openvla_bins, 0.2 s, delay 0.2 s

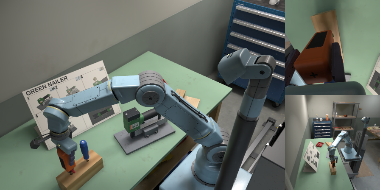R -313 222 1027, -11 85 51, -76 -40 51, 60. Base. Camera 1016, 0 -77 -64

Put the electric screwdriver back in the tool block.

133 109 105 128 128 128 214 128 128 128
